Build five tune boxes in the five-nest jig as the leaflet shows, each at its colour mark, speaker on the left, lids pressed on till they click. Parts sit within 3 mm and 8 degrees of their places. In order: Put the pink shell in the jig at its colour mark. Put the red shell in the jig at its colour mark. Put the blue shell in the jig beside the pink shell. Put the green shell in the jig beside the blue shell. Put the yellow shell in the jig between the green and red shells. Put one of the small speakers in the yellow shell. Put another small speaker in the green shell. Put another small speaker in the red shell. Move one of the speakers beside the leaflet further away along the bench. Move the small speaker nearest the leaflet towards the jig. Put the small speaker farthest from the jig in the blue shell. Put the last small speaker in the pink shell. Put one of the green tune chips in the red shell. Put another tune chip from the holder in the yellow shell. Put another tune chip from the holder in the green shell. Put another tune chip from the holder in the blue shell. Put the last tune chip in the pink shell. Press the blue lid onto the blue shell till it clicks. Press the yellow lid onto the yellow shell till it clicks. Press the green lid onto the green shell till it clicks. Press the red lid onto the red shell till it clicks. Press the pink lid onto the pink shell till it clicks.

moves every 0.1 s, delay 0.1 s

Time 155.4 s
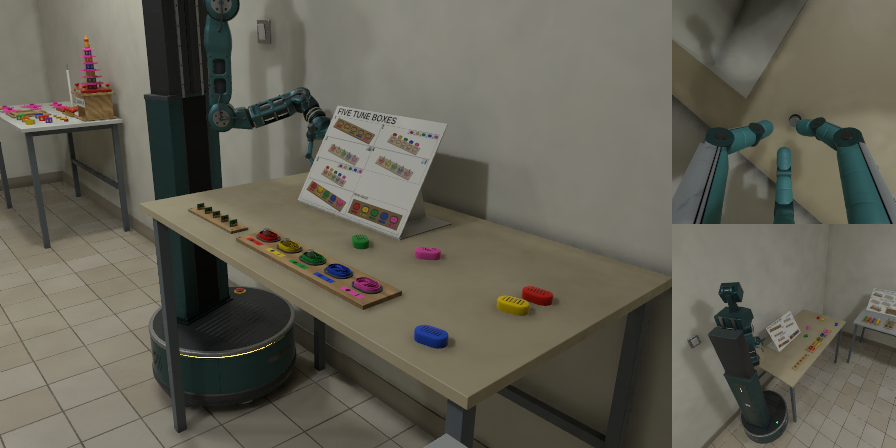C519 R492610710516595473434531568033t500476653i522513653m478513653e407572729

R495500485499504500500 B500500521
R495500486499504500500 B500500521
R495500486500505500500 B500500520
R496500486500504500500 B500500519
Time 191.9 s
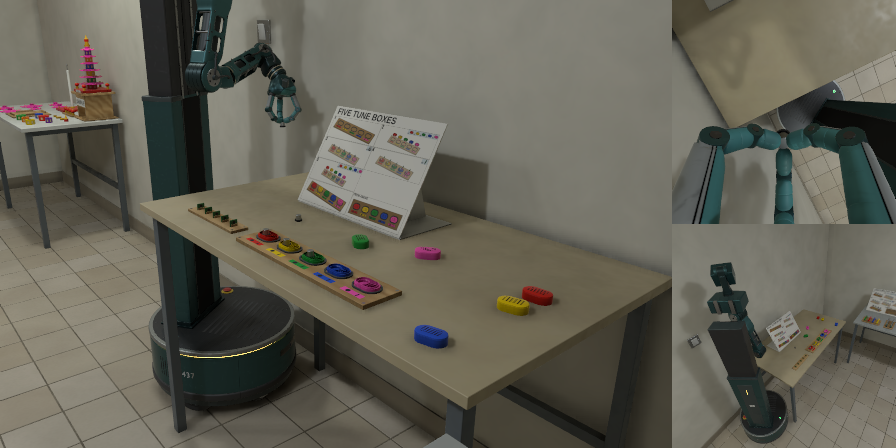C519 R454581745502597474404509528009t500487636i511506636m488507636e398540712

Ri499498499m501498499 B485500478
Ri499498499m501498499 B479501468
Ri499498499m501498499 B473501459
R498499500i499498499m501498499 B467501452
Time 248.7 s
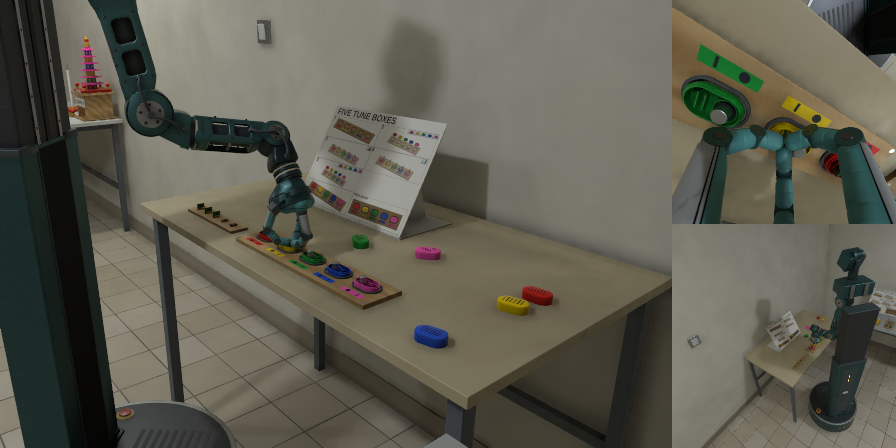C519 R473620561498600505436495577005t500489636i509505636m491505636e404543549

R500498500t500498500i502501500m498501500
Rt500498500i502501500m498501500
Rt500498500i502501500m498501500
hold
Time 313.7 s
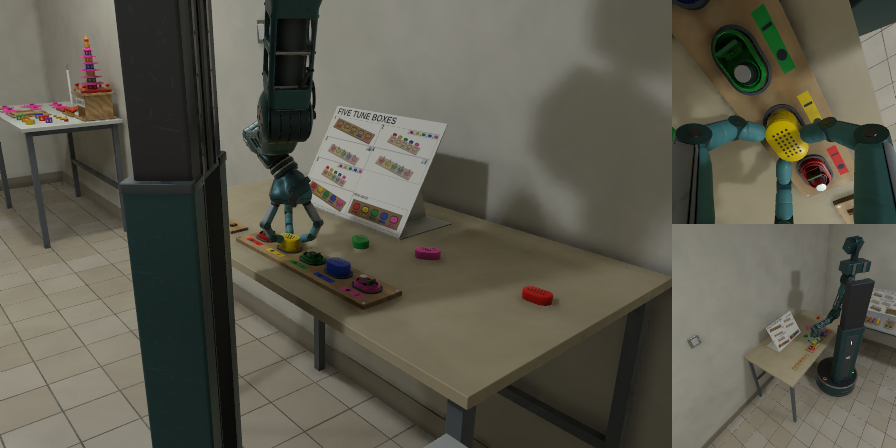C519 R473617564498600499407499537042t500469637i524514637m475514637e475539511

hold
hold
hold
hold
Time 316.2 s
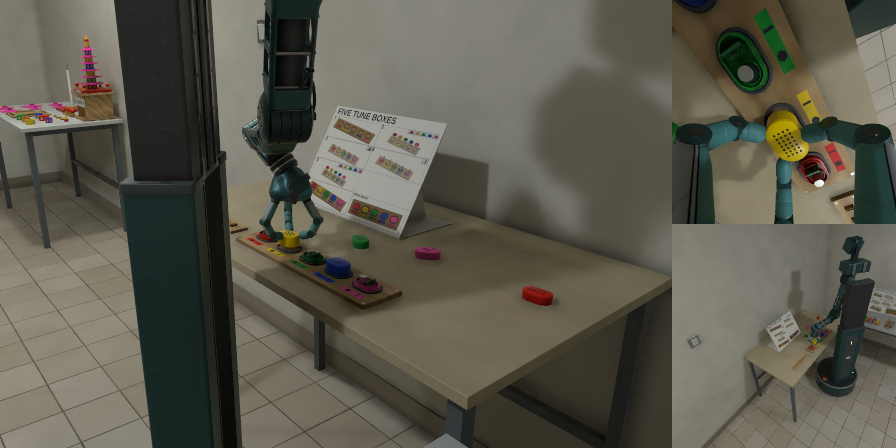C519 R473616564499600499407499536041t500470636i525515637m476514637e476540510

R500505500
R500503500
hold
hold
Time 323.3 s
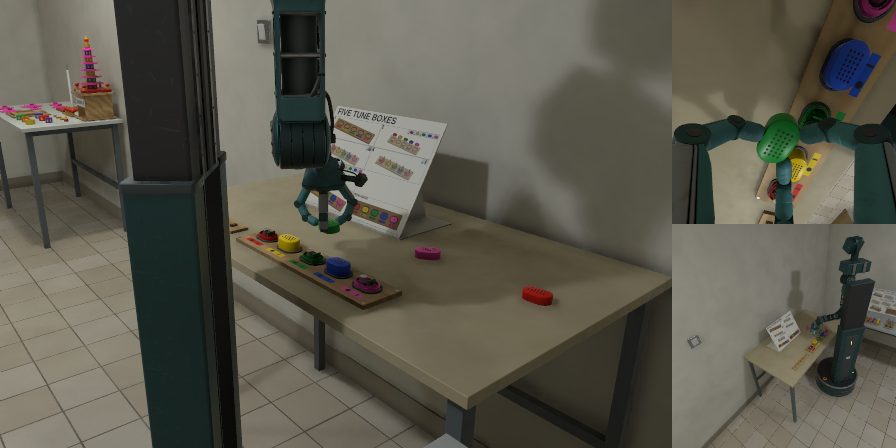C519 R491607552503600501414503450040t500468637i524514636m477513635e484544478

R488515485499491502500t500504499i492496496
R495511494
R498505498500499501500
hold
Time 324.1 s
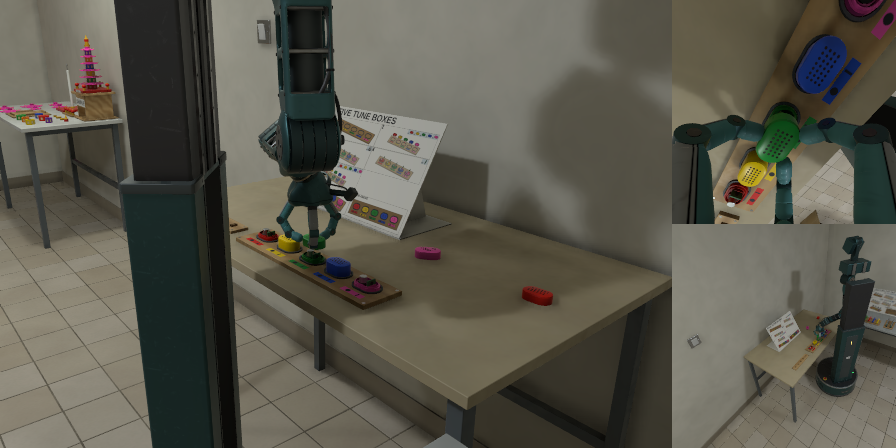C519 R485612544500600501422501438040t500468637i523513636m477513635e487543470

R498507500497501503500
R498507500498500502500
R499508500499500502500
R500507500
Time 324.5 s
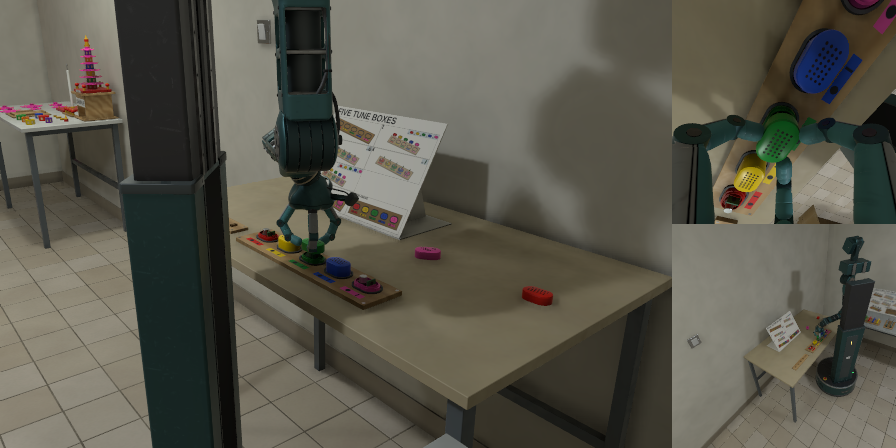C519 R484615544496600497421495438040t500468637i523513636m477513635e486543471

R500507499
R500506500
R500505500
R501504500
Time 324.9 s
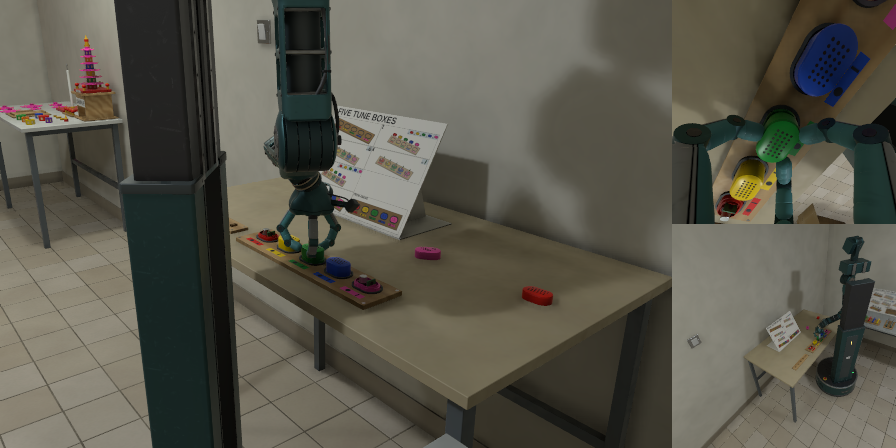C519 R484618544495600497421494439040t500468637i523513636m477513635e486543472

hold
hold
R500504500t500506498i491495494m508495495
R500506500t500511496i486492490m513492492
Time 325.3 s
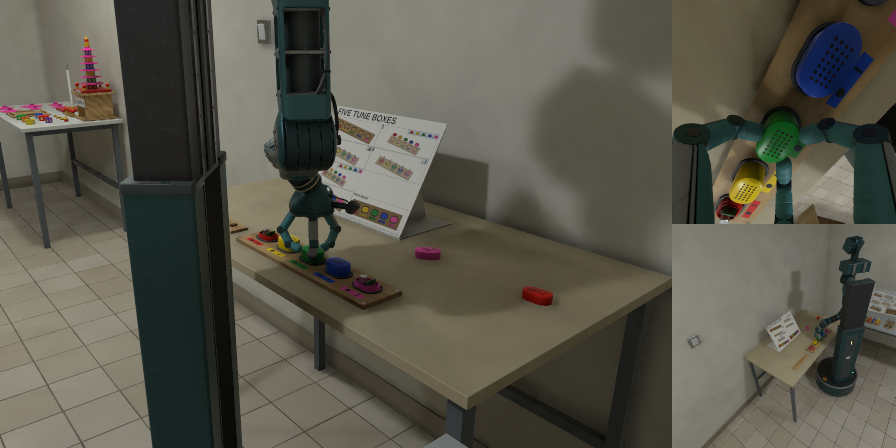C519 R484618544495600497421494439040t500468637i523513636m477513635e486543472

R500507500t500513495i483491488m515491490
R500508499i483491489m515491490
R501507499499500500500
Rt500514493i484491491m515491491
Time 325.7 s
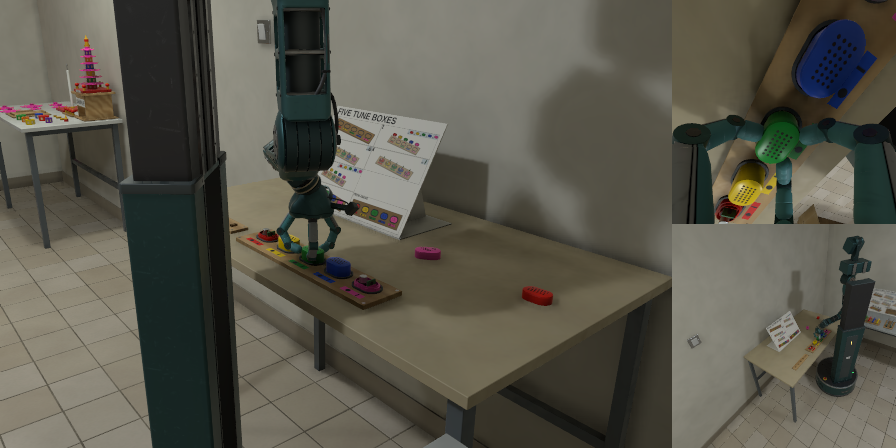C519 R484619544496600498421495439040t500467637i523513634m478513634e486543473

R501504499
R501501499
R501497499
R501493499
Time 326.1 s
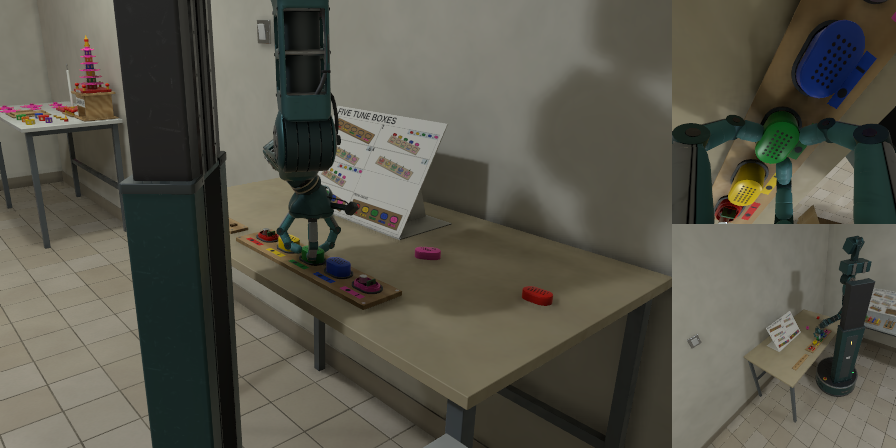C519 R484619544496600497421495438040t500467636i523513635m478513634e486543472

R500491500
R500492500
hold
hold
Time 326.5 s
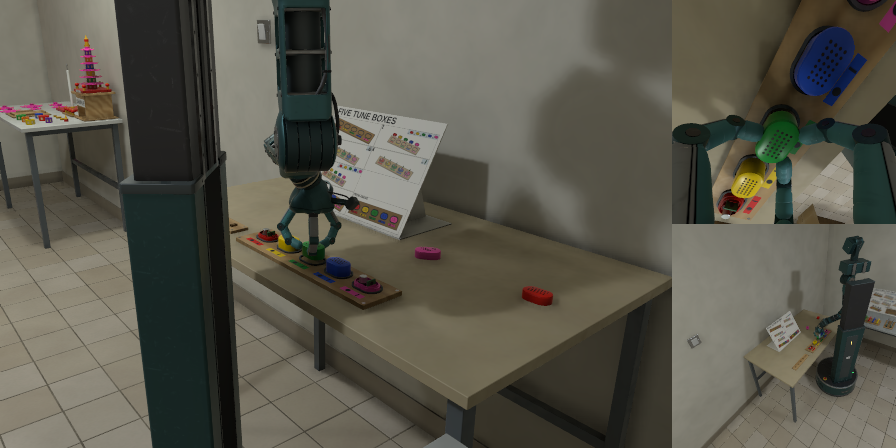C519 R484616544496600496421494439039t500468636i523513636m478513635e486543472

R500500500
hold
hold
R499503499500499500500
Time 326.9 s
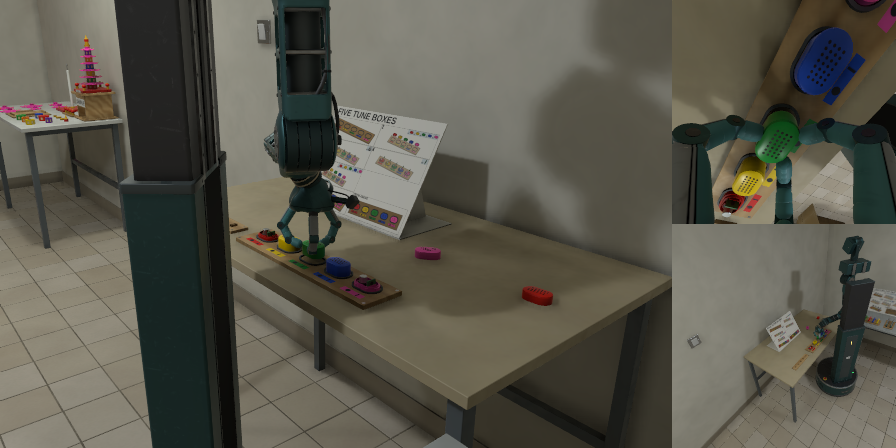C519 R484616544496600496421494439039t500468636i523513636m478513635e486543472

R498505499
R498506500500499500500
R499506501
R500505500
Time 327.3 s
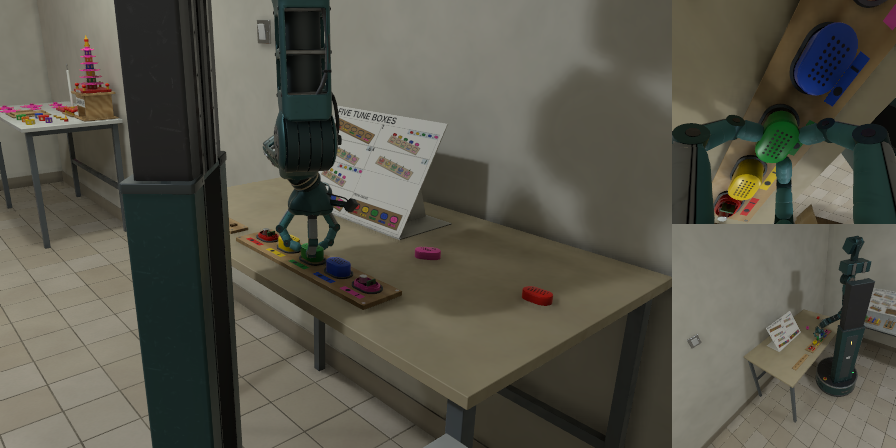C519 R483618544496600496422494438039t500467636i523513636m478513635e486543472

R501503500
hold
R500501500
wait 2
R500500500t500512495i487492491m512493492
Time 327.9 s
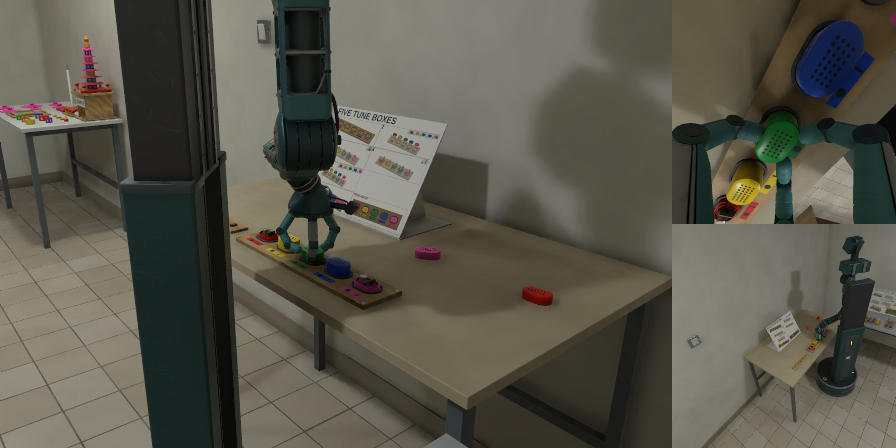C519 R484619544496600496422494438039t500467637i523513636m478513635e486543472

Rt500505498i495497497m505497497
Rt500500501i501500500m499500500
Rt500499501
R500500500t500498503i502501500m498501500
Rt500498503i502501500m498501500
Rt500496506i506503503m494503503
Rt500496506i507504506m493504506
Rt500498504
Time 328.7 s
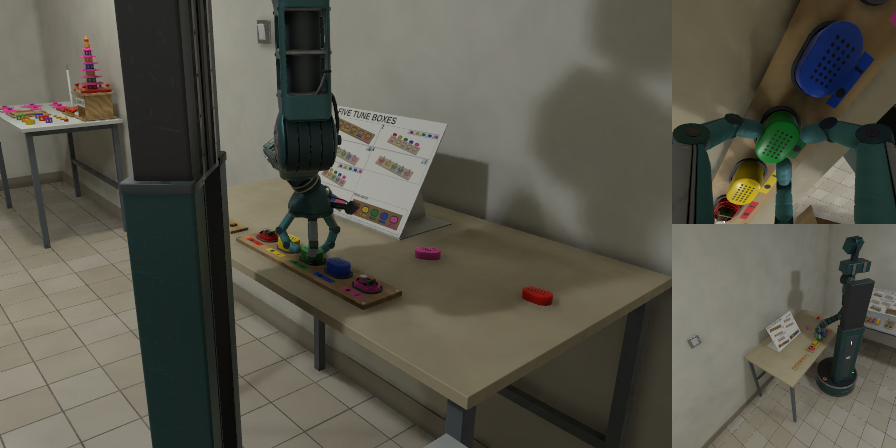C519 R484619544496600496422494438046t500464641i525515636m475514636e486543472

Rt500502499m496502504
R500498500t500503496
R500494500t500502498
R500490500t500500499
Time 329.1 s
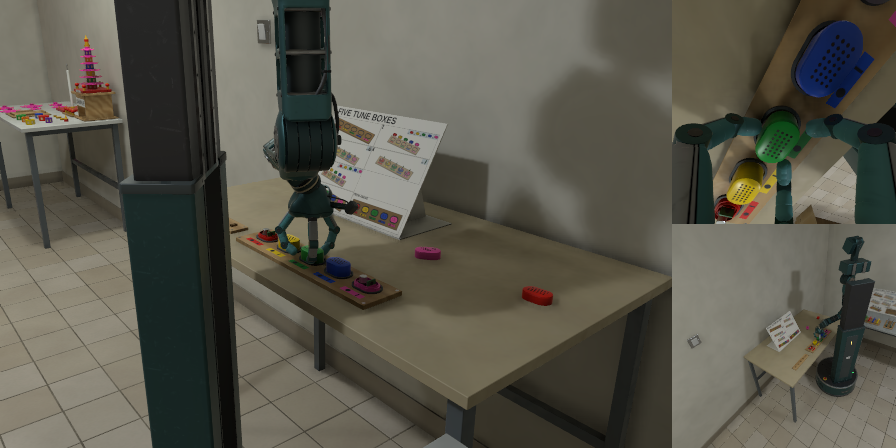C519 R484618544496600496422494438055t500464643i531518642m469518642e486543472

R500487500
R504483499500501500500
R511479498499503499500
R525479495498507499500
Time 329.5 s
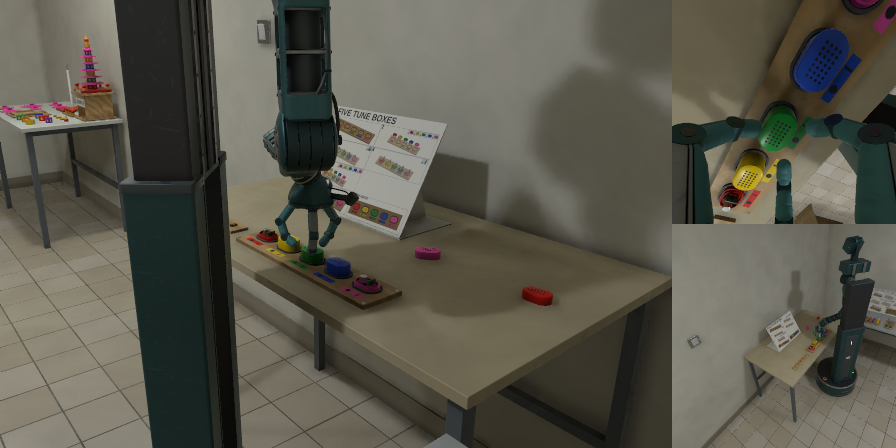C519 R484613544496600496422494438055t500464642i531518642m469518642e486543471

R542483491497512499500
R554489487497515498500
R558495485497515497500
R558500484498515497500
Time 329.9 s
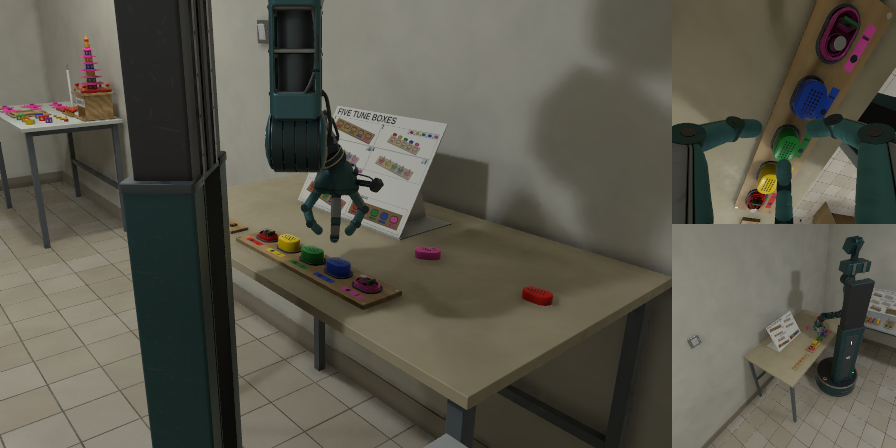C519 R500606540496600494413493451055t500464642i531518642m469518642e482543469

R558502483498515497500
R559502482498515497500
R559501481498515497500
R558501480499514497500
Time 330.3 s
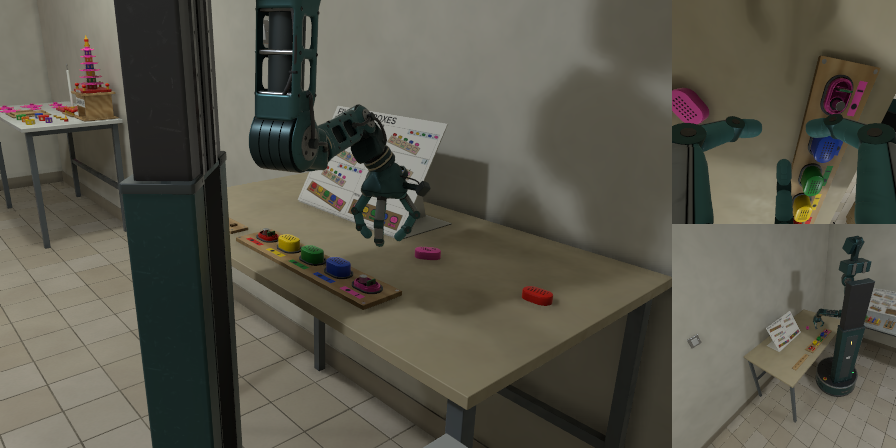C519 R525606532497600491404494472055t500464642i531518642m469518642e478543475

R558501479499514497500
R558501478500514497500
R558501478500513497500
R557500478501512498500
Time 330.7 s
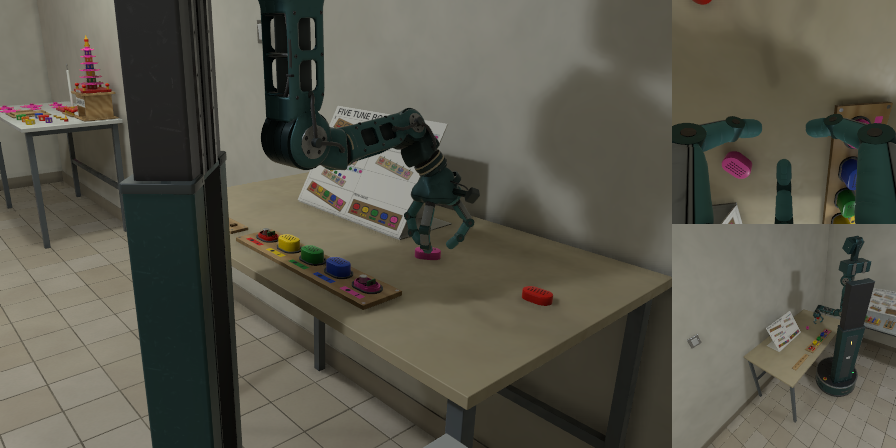C519 R549606523497600492400497492055t500464642i531518642m469518642e483544484

R557499477501512498500
R557500475501513498500
R556501475502512497500
R552505476503511497500
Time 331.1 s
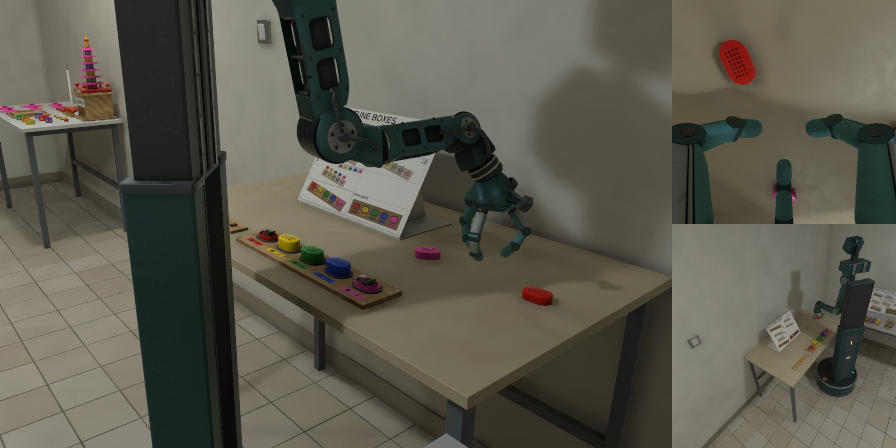C519 R573606513497600494401498511055t500464642i531518642m469518642e498543491

R544512478503510498500
R532516483503508498500
R519516490502505498500
R508512496
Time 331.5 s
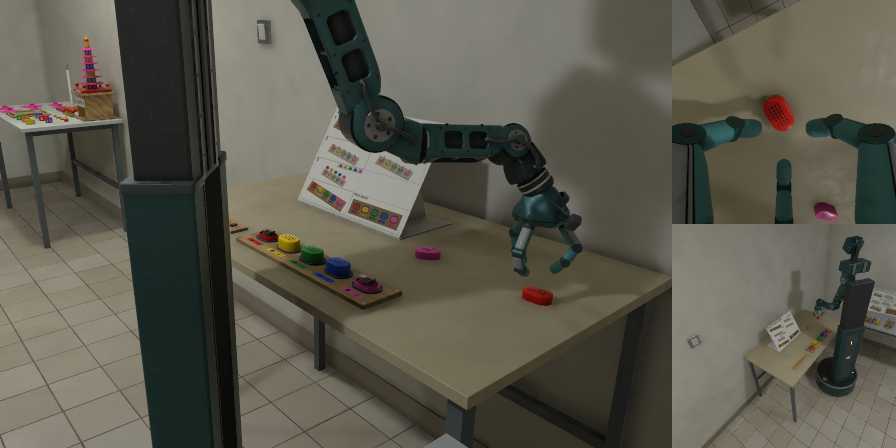C519 R592611504499600499403499525055t500464642i531518642m469518642e513538492

hold
hold
R500500501
hold
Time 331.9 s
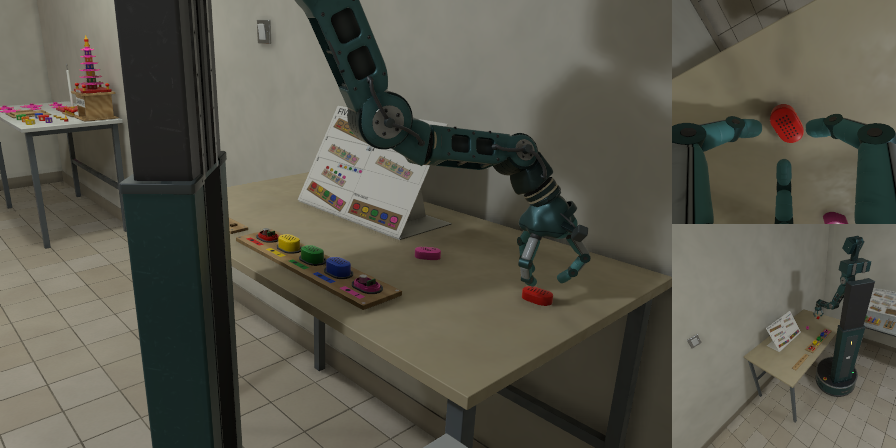C519 R594614503500600499404500527055t500464642i531518642m469518642e516537492

hold
hold
R500504500501501500500
R500509500
R501512500
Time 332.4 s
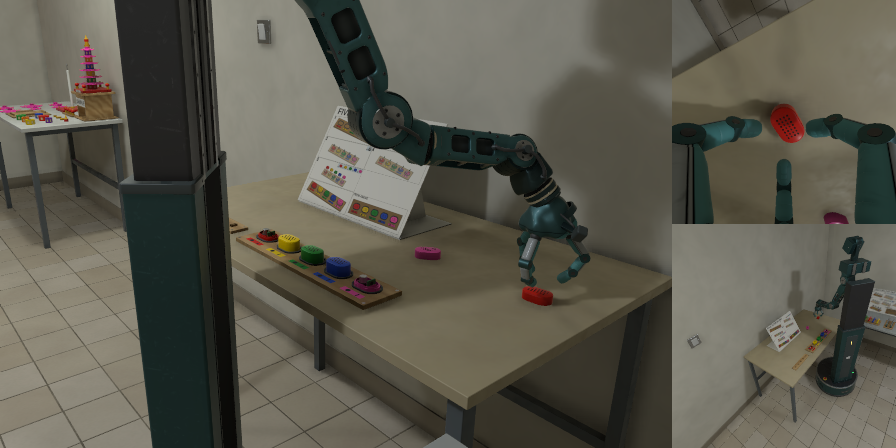C519 R594614503500600500404500527055t500464642i531518642m469518642e516537493

R501514500
R500514500
R500512500
R500508500
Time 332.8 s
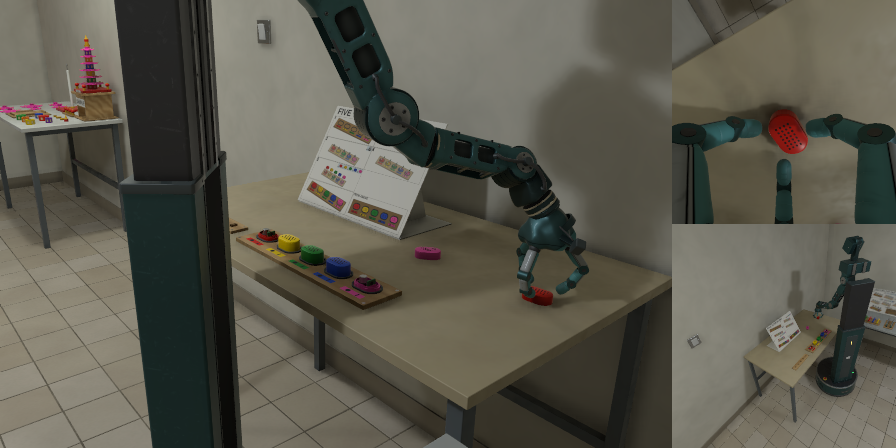C519 R594620503500600500404500527055t500464642i531518642m469518642e518536493

R499506500
hold
hold
hold
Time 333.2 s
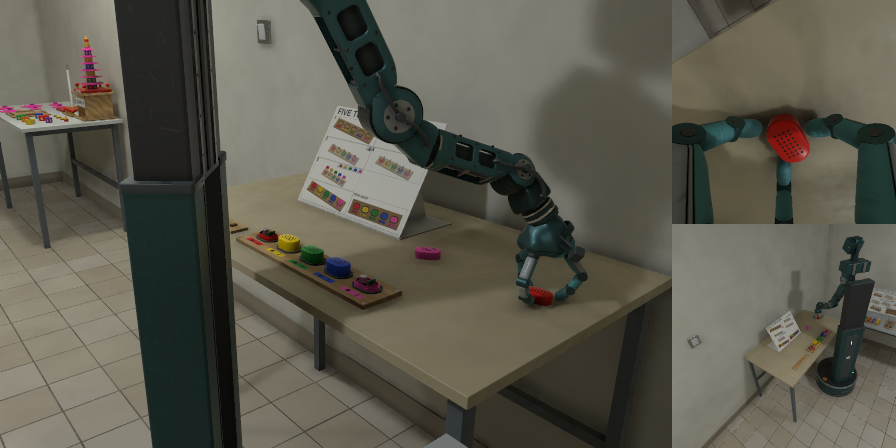C519 R594623503500600500404500527055t500464642i531518642m469518642e520535494

R500500500t500505495i496498495m504498495
hold
Ri496498496m504498496
Ri497498498m503498498
Ri496498499m503498499
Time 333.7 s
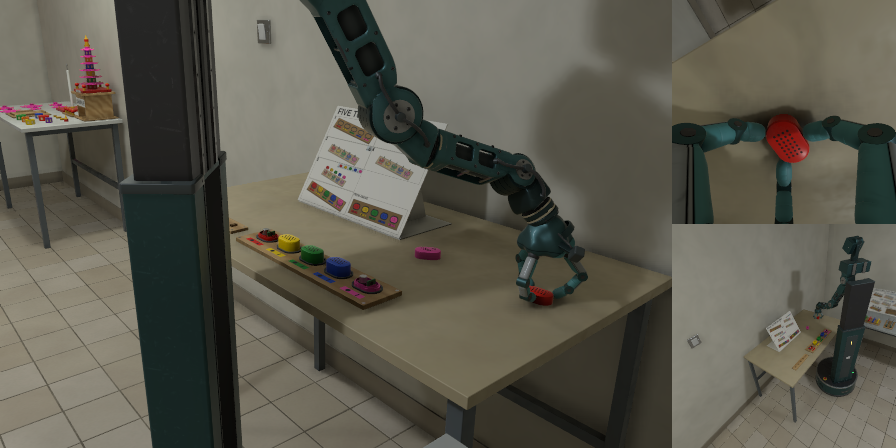C519 R594623503500600500404500527046t500469637i527516637m473516637e520535494

Rt500501500i495497500m505497500
Rt500503500i500500499m501500500
Rt500500501i498499499m502499499
Rt500502500i495497497m505497497
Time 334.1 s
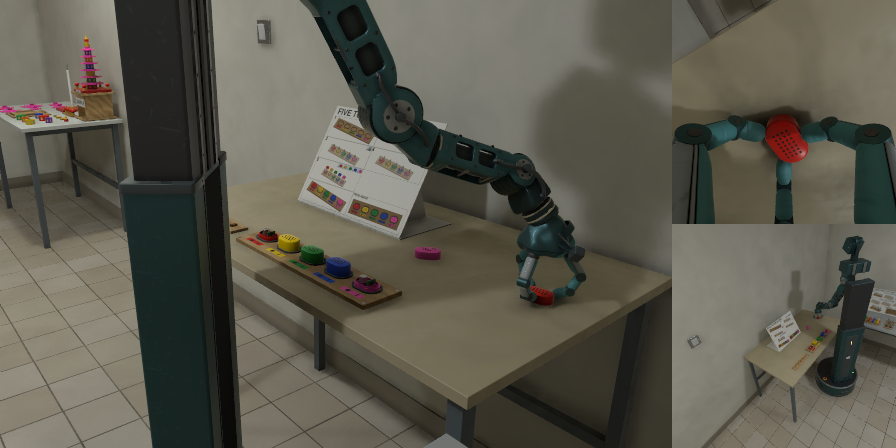C519 R594623503500600500404500527043t500469637i526515637m475515637e520535494

Rt500503498i492495496m508496495
Rt500504498
Rm507496496
hold
